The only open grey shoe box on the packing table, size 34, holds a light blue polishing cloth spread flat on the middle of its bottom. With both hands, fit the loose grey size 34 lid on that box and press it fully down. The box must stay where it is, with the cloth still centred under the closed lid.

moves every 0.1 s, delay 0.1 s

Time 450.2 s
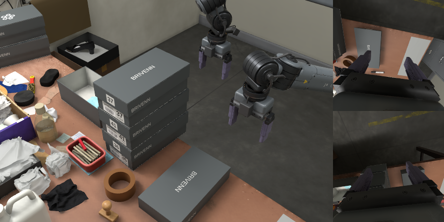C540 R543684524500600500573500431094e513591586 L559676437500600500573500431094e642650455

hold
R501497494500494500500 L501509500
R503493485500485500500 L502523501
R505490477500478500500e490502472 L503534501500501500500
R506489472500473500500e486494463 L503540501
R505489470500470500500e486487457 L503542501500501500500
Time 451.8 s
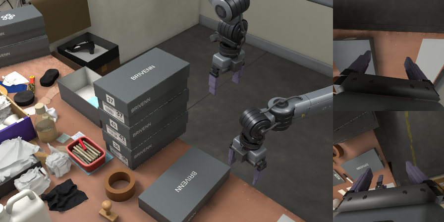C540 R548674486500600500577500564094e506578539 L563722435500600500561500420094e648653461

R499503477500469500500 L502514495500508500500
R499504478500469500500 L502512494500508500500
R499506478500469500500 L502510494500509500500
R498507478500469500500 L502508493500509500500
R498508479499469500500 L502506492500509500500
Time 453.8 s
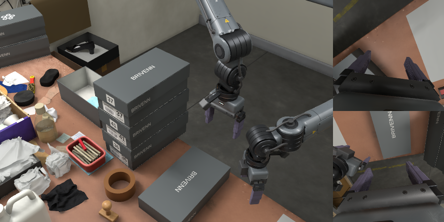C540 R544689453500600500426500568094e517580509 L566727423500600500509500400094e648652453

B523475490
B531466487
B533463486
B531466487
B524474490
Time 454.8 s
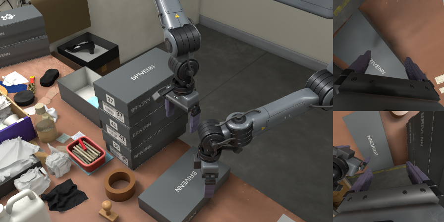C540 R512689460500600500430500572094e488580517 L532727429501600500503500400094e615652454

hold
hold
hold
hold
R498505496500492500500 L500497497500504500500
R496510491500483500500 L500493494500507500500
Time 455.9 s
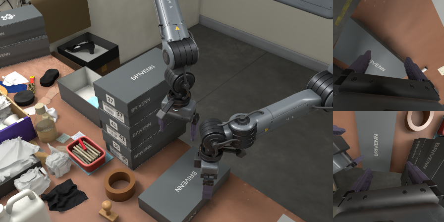C540 R509697454500600501406500535094e493582510 L532722424500600500484500401094e616651452

R492518488499472500500e510510488 L501493491500513500500
R491519490500471500500e509518492 L502494491500513500500
R491521491500471500500e509521495 L502495492500512500500
R491522492500471500500e510522496 L501497493500512500500
R490522494500471500500e511521495 L502500494500512500500
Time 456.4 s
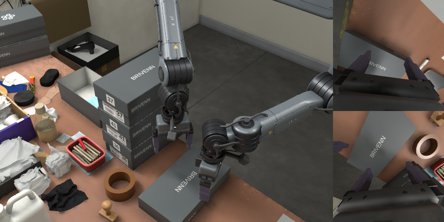C540 R504708447500600500402500480094e499590503 L533718419500600500460500408094e615651449

R490525497499471500500e510521496 L503504495500512500500
R489528502499472500500e509523500 L504509497500512500500
R486532512500474501500e507526505 L504518501500511500500
R485534519500478501500e504527511 L505526505500510500500
R488528521500486500500e500522514 L506527507500506500500
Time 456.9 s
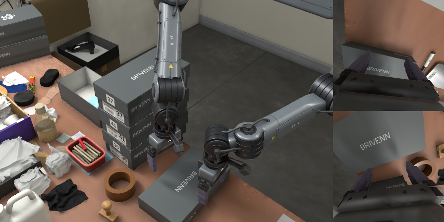C540 R498723448500600500426500433094e504603503 L534722417500600500440500420094e616650446

R493518518500493500500e497513513 L505522507500502500500
R496508510 L502512504
hold
hold
hold
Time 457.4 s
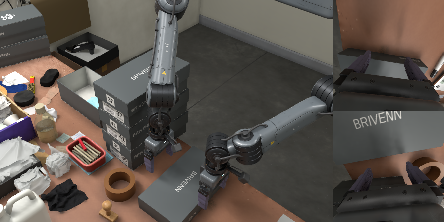C540 R494731455500600500436500423094e504609507 L536732420500600500436500423094e616649444

R502511500 L501510501
R503521499 L501521501501501500500
R504527499 L502526500
R502527498 L499526500
R502523498499500500500 L497522502
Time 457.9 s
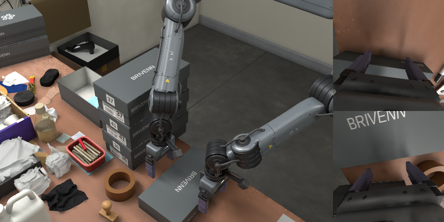C540 R495739455500600500436500423094e510616505 L537739420500600501435501424094e614648443

R503516498 L497516503
R503508497 L496508504
R505502495 L495502505
R505500495 L494500504
R503500496 L495500503
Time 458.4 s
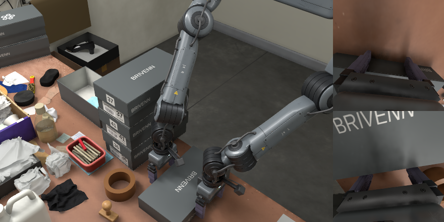C540 R497747453500600500436500423094e522624502 L535747422500600501435501424094e608645442

L497499503500500501500
hold
R504500498
hold
hold
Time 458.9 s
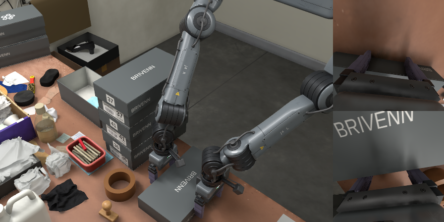C540 R497747453500600500436500423094e523625501 L534747422500600500436500423094e607644443

R504489498500501500500 L497487502500501500500
R505475498500502500500 L496473500500503500500
R505460497500506499500 L492461496500506501500
R508452498500509499500 L491453492500509501500
R512448497500512499500 L491449489500513501500
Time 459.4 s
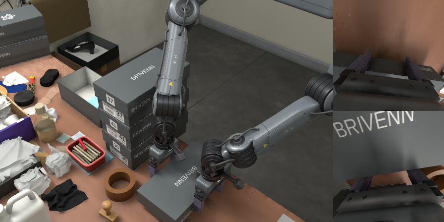C540 R498737453499600500432500427094e509615505 L533737421500600501432501426094e612647442

R515448498500516499500 L489449486500516500500
R516450497500518499500 L487451485500518500500
R516452496500518499500 L486453486500518501500
R517456495500518499500 L486456487500518501500
R517458495500518499500 L485459488500519500500
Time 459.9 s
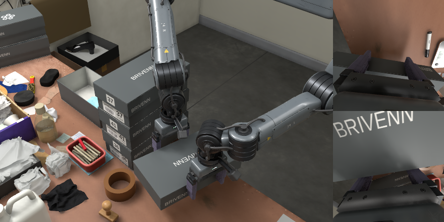C540 R504710454499600500414499450094e494599514 L529710412500600501414501450094e607644441

R517460493500518499500 L485462489499519500500
R516462492500518499500 L485463490499518501500
R517463491500518499500 L485465491500518501500
R517464490500518499500e500480492 L485466492500519500500
R517465489500518499500e502473487 L485468493500519500500
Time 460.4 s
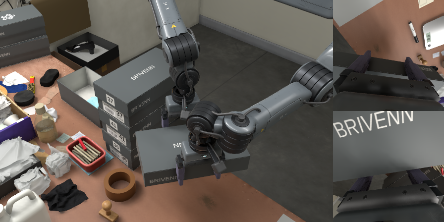C540 R512690452499600500402499483094e491592516 L521689405500600500402500483094e595634439

R516467489500518499500e503470486 L485469495500519500500e483481497
R516469488500518499500e505468485 L485471497500519500500e484481498
R516470488500519500500e508468484 L485472499500519500500e484479495
R515471486500519500500e510468484 L486473499500519500500e485477494
R515472486500518500500e511468484 L487475500500519500500e486477494
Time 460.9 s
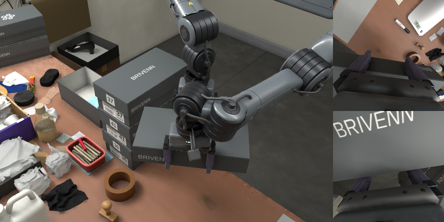C540 R522673448500600500402500518094e492577509 L513673401500600500402500518094e586623435

R514474486500518500500e513470485 L487477502500518500500
R513476485500518500500e513477486 L487478503500519500500
R512477484500519500500e513482487 L488480504500519500500
R512479484500518500500e514482487 L489482505500519500500
R509482485500517501500e513486488 L491484506500517499500
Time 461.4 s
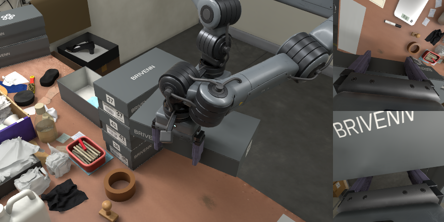C540 R530660442501600500414501551094e499563502 L506660400499600501414499551094e580609431

R507484485500515501500e511491490 L492487506499515499500
R504488488500512500500e509494492 L494491505499512500500
R502492492500508500500e508492494 L497495505500508500500
R499496494500504501500 L499498503500504499500
R497498496
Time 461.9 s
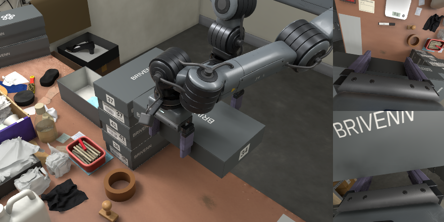C540 R536654437501600500429501571094e504558498 L502653402499600501429499571094e577601429

hold
hold
B500499500
B500494500
B500488500
B500481500
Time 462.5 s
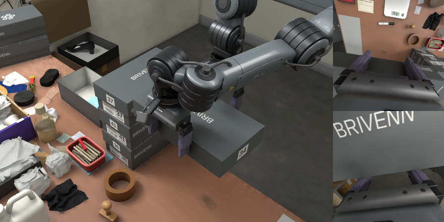C540 R535653437501600499430501571094e503558498 L500653403500600501430499571094e576600430

B500475500
B501469500
B501463500
B501457501
B501452501
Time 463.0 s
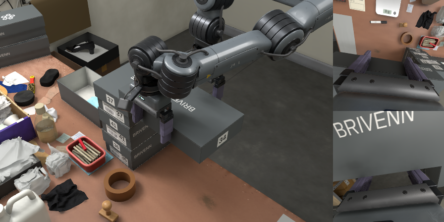C540 R523653449501600500430501571094e493558509 L489653415500600501430499571094e566600440

L501501502 B501448500
B501444500
B501440500
B501437500
B501435501
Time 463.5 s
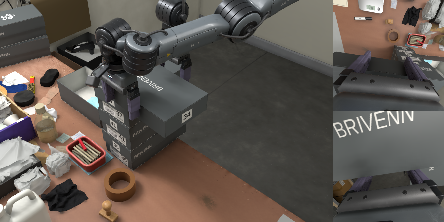C540 R501653471501600500430501571094e472558530 L467653437500600501430499571094e545600461

B502432501
B502430500
B501429500
B501429501
B501429501
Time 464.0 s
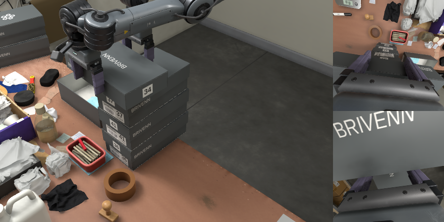C540 R474653498500600500430501571094e445558557 L440653464500600501430499571094e518600488

B502429500
B502430500
B501432500
B501435501
B501438501
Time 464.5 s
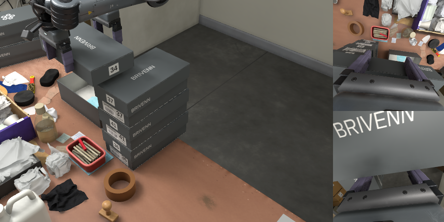C540 R447653526500600500430501571094e418558585 L413653492500600501430499571094e491600516

B501442500
B501445500
B501449500
B501454500
B501460500
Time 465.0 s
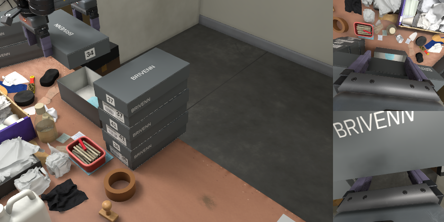C540 R425653548500600500430501571094e395558607 L391653514500600501430499571094e468600539

B501465501
B501471501
B500477500
B500483500
B500489500
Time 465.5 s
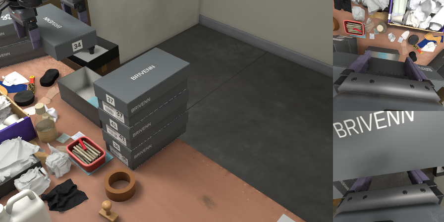C540 R413653559500600500429501571094e382558620 L379653525500600501429499571094e455600552

hold
hold
hold
hold
hold
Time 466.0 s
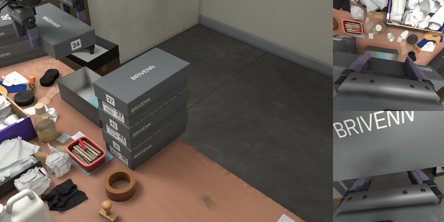C540 R413653560501600500429501571094e380558622 L378653526500600501429499571094e453600554

hold
R498514499500499500500 L503517502
R499530501 L505533504500499499500
R504541505501498500500 L511545507500498499500
R508546506 L515549508
